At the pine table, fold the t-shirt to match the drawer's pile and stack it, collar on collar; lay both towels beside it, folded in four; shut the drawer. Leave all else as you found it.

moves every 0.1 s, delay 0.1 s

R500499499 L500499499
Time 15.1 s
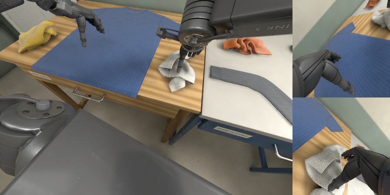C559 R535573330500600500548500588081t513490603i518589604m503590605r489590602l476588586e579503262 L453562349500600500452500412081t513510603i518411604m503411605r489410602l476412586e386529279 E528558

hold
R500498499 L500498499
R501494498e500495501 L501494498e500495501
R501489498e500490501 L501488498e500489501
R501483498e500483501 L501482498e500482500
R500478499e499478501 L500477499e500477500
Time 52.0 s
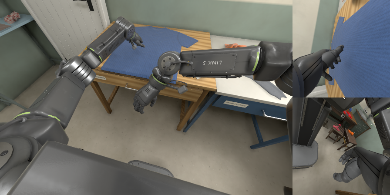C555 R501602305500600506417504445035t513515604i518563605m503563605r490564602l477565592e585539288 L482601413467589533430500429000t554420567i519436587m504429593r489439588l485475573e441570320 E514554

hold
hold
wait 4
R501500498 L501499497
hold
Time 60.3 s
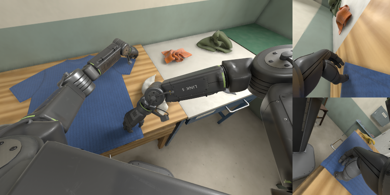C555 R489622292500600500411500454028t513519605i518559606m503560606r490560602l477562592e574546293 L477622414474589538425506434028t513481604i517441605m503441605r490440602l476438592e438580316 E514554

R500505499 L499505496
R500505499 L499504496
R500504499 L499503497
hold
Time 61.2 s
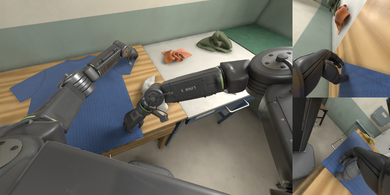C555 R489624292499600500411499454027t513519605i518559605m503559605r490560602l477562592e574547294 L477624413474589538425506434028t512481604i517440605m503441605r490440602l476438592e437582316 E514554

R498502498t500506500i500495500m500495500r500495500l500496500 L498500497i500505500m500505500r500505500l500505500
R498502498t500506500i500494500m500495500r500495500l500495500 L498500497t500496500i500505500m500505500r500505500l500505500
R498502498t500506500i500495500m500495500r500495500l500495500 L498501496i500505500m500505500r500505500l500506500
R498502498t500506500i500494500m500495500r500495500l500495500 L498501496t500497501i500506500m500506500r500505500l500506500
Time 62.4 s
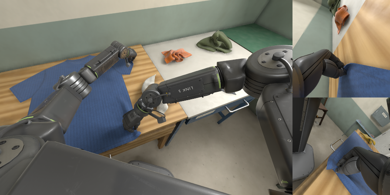C555 R487624291499600500411499454001t512531606i518545606m503544606r489540602l476542592e572547294 L475624412474589538425507434000t512468605i518457606m503461606r489459602l476459592e434583315 E514554

Rt503531487i498484494m501493496r500499500 Lt501491499i500501500
Rt505539479i498479490m501490494 Lt502483494i499510496m501505498
Lt504469487i498516493m501508496
Rt505539479 Lt506460479i497522489m501510494
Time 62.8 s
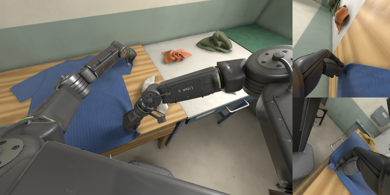C555 R487624291499600500411499454000t513532606i519544606m504545606r489539603l477540592e572547294 L475624412474589538425506434000t512466606i518456606m504462605r489462602l477460592e434583315 E514554

hold
Lt505464480
Rm500488494
Lt506468481
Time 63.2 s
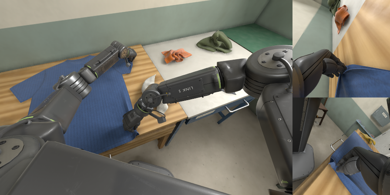C555 R487624291499600500411499454000t512533606i518545606m504546606r489539603l477540592e571547294 L475624412474589538425506434000t511459604i519459605m504461605r489462602l477460592e433582315 E514554

Li496519490
hold
hold
Lt506473483
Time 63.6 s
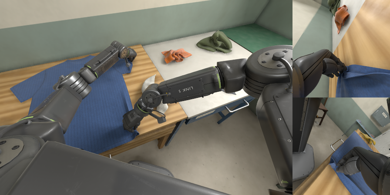C555 R487624291499600500411499454000t511533606i518545606m502546606r489539603l477540592e572547294 L475624412474589538425506434000t511454602i519459605m503459606r489462602l477460592e434582315 E514554

Lt506475484
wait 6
R499500499 L497498498
R497497498 L494493497
R496494498 L492489496
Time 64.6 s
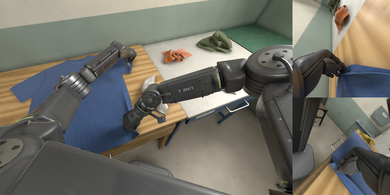C555 R487624291499600500411499454000t511533606i518545606m502546606r489539603l477540592e571547294 L474624411474589538425506434000t511452601i519460605m503459606r489462602l477460592e433582315 E514554

R496491497 L491486495
R496490497 L492484495
R497490496 L492484495
R497491497 L492485495
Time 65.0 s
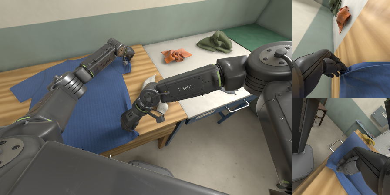C555 R485621290500600500411499454000t512534605i518545606m502546606r489538602l477540592e571545294 L472620410474589538425506434000t511451601i519460605m503459607r489462602l477460592e430582314 E514554

R497491497 L493486495
L494490496
R499496498
hold
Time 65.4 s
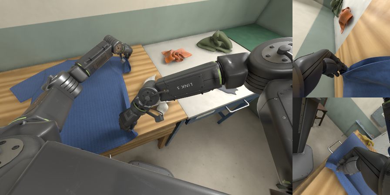C555 R484619289500600500411500454000t512534605i518545606m502545606r489538602l477540592e570543294 L469616409474589538425506434000t511451601i519460605m503459607r489462602l477460592e426580313 E514554

hold
L501499499
hold
R498499498501500499500 L496494497
R495497497502500498500 L487487494501501499500
R493494496502500496500 L479480491502502498500
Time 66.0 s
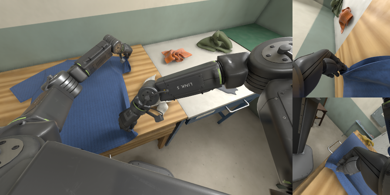C555 R484618289500600500411500454000t512534605i518545606m502545606r489538602l477540592e569542294 L469615409474589538425506434000t511451601i519460605m503459607r489462602l477460592e426580313 E514554

R491493495502500496500 L474476489503503498500
R490493494502500495500 L472474488503503498500
R490493495503500496500e485492501 L472474488502503498500e472489489
R491492495503500496500e486495501 L473474488502502497500e473488489
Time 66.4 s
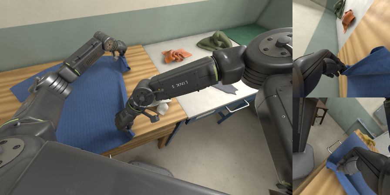C555 R481617288504600502411505454000t512534605i518546606m502545606r489538602l477540592e565538294 L461608406477588541423510436000t511451601i519460605m503459607r489462602l477460592e417578310 E514554

R491492495503500496500i498477489e487498501 L473474489502502497500
R491492494502500496500e487496500 L473474489502503497500
R490493494502500495500e486496500 L472474489502503498500
R490493494502500496500e486497500 L472473488502503498500
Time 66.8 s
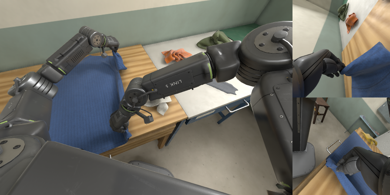C555 R478614287509599505411511455000t512534605i518546607m502545606r489538602l477540592e560536294 L452600403481588543422513439000t511451601i519460605m503459607r489462602l477460592e408575306 E514554

R490493495503500496500e488500501 L472473488502503498500
R491492495503500496500e488501501 L472474488502503498500
R491492495503500496500e485499500 L472474489502502498500
R490493495503500495500e485499500 L473474489502502497500
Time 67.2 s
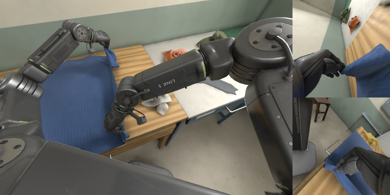C555 R475612286514599507412516455000t511535605i518546607m502545606r489538602l477540592e556535294 L443592400485587546420517442000t511451601i519461605m503459607r489462602l477460592e401571301 E514554

R490492495502500495500e485501500 L473474488502503497500
R490493494502500496500e486501500 L473474488502503497500
R490492495502500496500e486503500 L472474488502503498500
R493494495502500497500e489502500 L477478490502502498500
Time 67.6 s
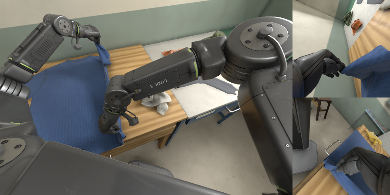C555 R472610285520598510413522455000t511535605i518546607m502545606r489538602l477540592e551534294 L434583397489587548419521445000t511451601i519461605m503459607r489462602l477460592e395567296 E514554

R496496496
R499498498501500499500 L494493497
hold
hold
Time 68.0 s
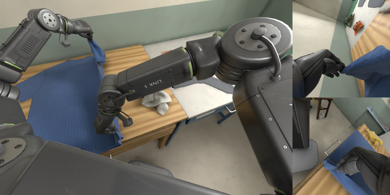C555 R470608284523597511414525456000t511535605i518546607m502545606r489538602l477540592e549535294 L428578395492586550419523446000t511451601i519461605m503459607r489462602l477460592e392565294 E514554

hold
L501499498
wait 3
R495502497500500501500e496507501 L489506494501501499500
R490504495e493513502 L476513490501503498500
